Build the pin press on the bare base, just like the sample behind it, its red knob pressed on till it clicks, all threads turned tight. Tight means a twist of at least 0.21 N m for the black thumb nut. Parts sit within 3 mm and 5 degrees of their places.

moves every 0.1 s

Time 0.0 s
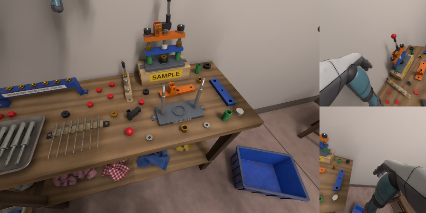C551 R605536328500600501520499598119t521486652i530630654m506630655e665540228 L448522356500600501480500402119t521514652i530370654m506370654e348524293 E512551

hold
R500498500 L500498500
R500493500e499498502 L500493499e504503505
R500486499e498493503 L500486499e506501508
R500480499e497488503 L500480499e507497508
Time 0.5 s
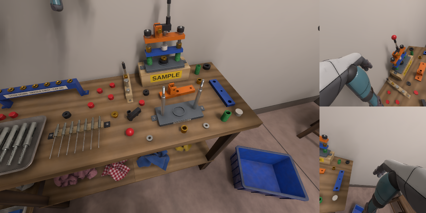C551 R605536329500600501520499598119t521486652i530630654m506630655e664542229 L448521356500600501480501402119t521514652i530370654m506370654e350526296 E512551

R500475499e497483503 L499475499e508492508
R500470500501500500500e496479505 L500470500501500500500e510488509
R500472500e497479504 L500472500e508486507
R500479500e498482502 L500479500e506488504
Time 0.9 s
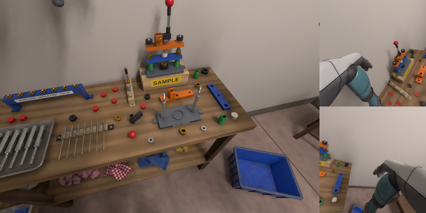C551 R606534331500600502521499598119t521486652i530630654m506630655e663543233 L448520359500600501480501402119t521514652i530370654m506370654e353531301 E512551

R500483500e498484501 L500483500e504488503
R500482500e498484501 L500482501e504487503
R500481500e498483501 L500481500e505487504
R500481500e498483501 L500481500e505487503
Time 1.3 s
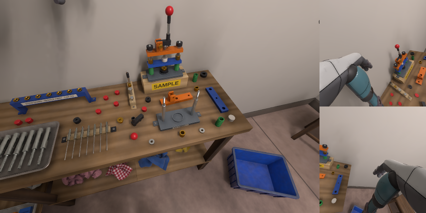C551 R606533333500600501521499598119t521486652i530630654m506630655e663544235 L449519360500600501480501402119t521514652i530370654m506370654e356533304 E512551

R499479500e498481501 L500479500e505485503
R499479500e498480500 L500479500e504484502
R500478500e498479500 L500478500e505484502
R500477500e498477499 L500477500e505483502
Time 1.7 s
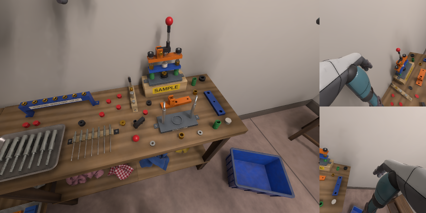C551 R606534335500600501520499598119t521486652i530630654m506630655e663545237 L449520362500600501480501402119t521514652i530370654m506370654e358536307 E512551

R501475500e498476499 L500476500e506482503
R501476500e498476499 L500476500e506482503
R500478500e498478499 L500477501e506484503
R500482500e499479498 L501481501e506486502
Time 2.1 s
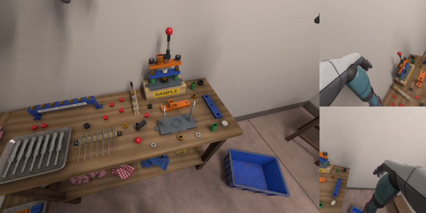C551 R607534337500600501521499598119t521486652i530630654m506630655e663546240 L450520365500600501480501402119t521514652i530370654m506370654e361540311 E512551

R500487501e499482496 L501487501e505490501
R500494501499500500500e499488496 L500494501e504496500
R500499501 L500499501e504502501
L500502501499500500500e503503502
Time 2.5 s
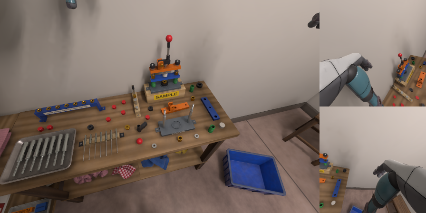C551 R608538340500600501521499598119t521486652i530630654m506630655e663548240 L450524368500600501480501402119t521514652i530370654m506370654e363545313 E512551

Le502501502
hold
hold
hold
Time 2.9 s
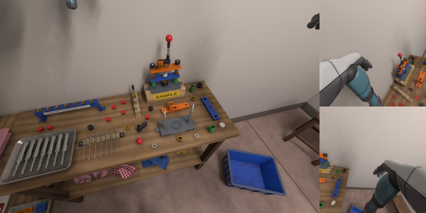C551 R607538340500600500521500598119t521486652i530630654m506630655e663548240 L450524368500600500480500402119t521514652i530370654m506370654e363545314 E512551

B499498502
B498494505
B496490510
B494485514
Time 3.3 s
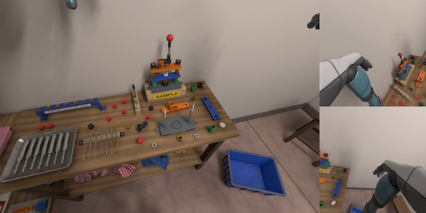C551 R608538340500600500521500598119t521486652i530630654m506630655e663548240 L450524368500600500480500402119t521514652i530370654m506370654e363545313 E512551

B492480518
L501499498 B491476521
B490472525
B489469528
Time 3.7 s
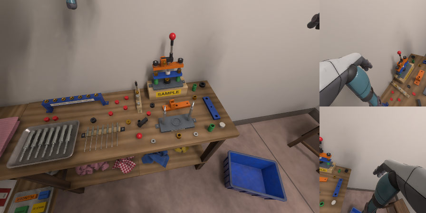C551 R608538340500600500521500598119t521486652i530630654m506630655e663548240 L450524368500600500480500402119t521514652i530370654m506370654e363545314 E512551

B487466532
B486464534
B486462535
B486460536
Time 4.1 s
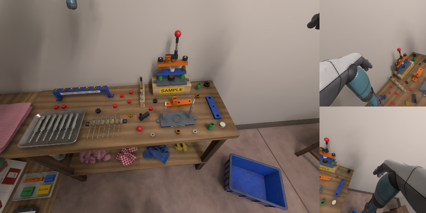C551 R608538340500600500521500598119t521486652i530630654m506630655e663548240 L450524368500600500480500402119t521514652i530370654m506370654e363545314 E512551

B485459537
B485458538
B485459538
B485460537
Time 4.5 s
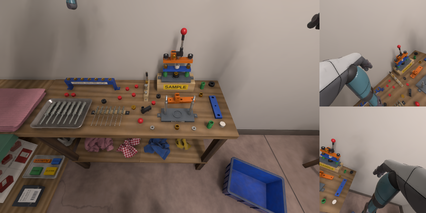C551 R607538340500600500521500598119t521486652i530630654m506630655e663548240 L450524368500600500480500402119t521514652i530370654m506370654e363545314 E512551

B486461536
B486463534
B487465532
B488468529
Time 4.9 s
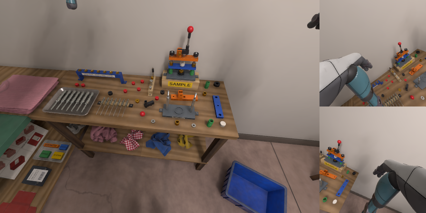C551 R607538340500600500521500598119t521486652i530630654m506630655e663548240 L450524368500600500480500402119t521514652i530370654m506370654e363545314 E512551

B490471527
B491475523
B492479520
B493483515
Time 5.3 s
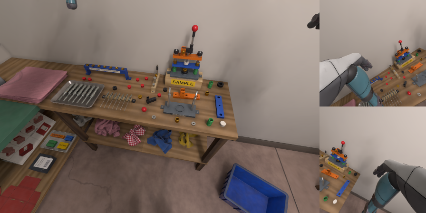C551 R607538340500600501521500598119t521486652i530630654m506630655e662548240 L450524368500600500480500402119t521514652i530370654m506370654e363545314 E512551

B495488511
B497493507
hold
hold
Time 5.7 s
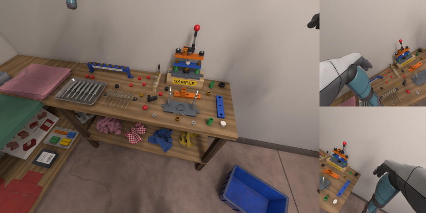C551 R607538340500600501521499598119t521486652i530630654m506630655e662548241 L450524368500600501480501402119t521514652i530370654m506370654e363545314 E512551

hold
hold
hold
hold
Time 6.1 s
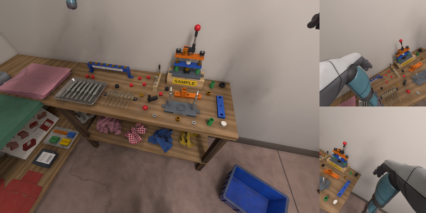C551 R607538340500600501521500598119t521486652i530630654m506630655e663548240 L450524368500600500480500402119t521514652i530370654m506370654e363545313 E512551

E491496
E472488
E453479
E448478
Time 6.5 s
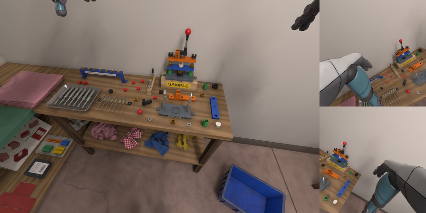C550 R602538345500600501515499599119t521486652i530630654m506630655e662548249 L443524364500600500485500401119t521514652i530370654m506370654e359545306 E509550

E462484
hold
hold
hold
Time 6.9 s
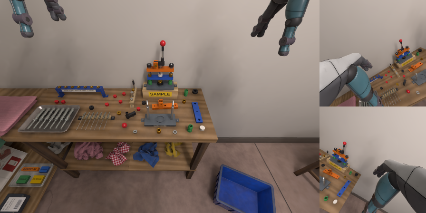C546 R583540359500600501500499600119t521486652i530630654m506630655e657549273 L423526353500600500501500400119t521514652i530370654m506370654e349546282 E500546

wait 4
Ri501500500
Ri502500500m501500500
Ri503500500m502500500
Rm503500500
hold
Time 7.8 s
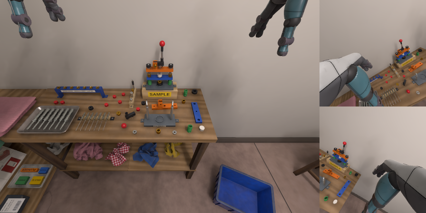C546 R582540359500600501499499600119t521486652i533629654m508630655e657549273 L423526353500600500501500400119t521514652i530370654m506370654e349546282 E500546

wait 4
Li501500500
Li502500500m501500500
Li503500500m502500500
Lm503500500
hold
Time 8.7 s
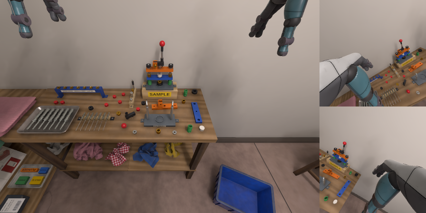C546 R582540359500600501499499600119t521486652i533629654m509630655e657549273 L423526353500600500501500400119t521514652i533371654m508370654e349546282 E500546

hold
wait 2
R498511508500502500500t500502501i501495501m500498500 L502514503t500498501i501505501m500502500e493498490
R495524518500505500500t500505501i501491501m500494500 L504529507500499500500t500495501i501509501m500506500e486492479
R491539529500509500500t500509501i500490500m500491500 L504543510t500491501i500510500m500509500e484497475
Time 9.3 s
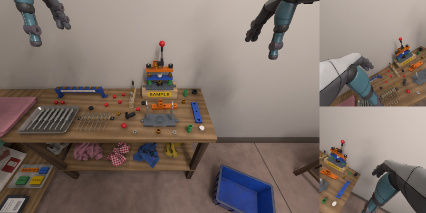C546 R581546363500600500504500600114t521489653i534621655m509626654e656551275 L423533355500600500502500400114t522511653i534378655m509374654e346545278 E500546

R490546535500513500500t500511501i500490500m500490500 L504547512501498499500t500489501i500510500m500510500e489507481
R489552539500516500500t500511501i500491500m500490500 L505552513t500489501i500509500m500510500e494517487
R489552540501518500500i500490500m500489500 L506552513501498500500i500510500m500511500e496520491
R489552539501520499500i500490500m500489500 L506551513501498500500i500510500m500511500e497519492
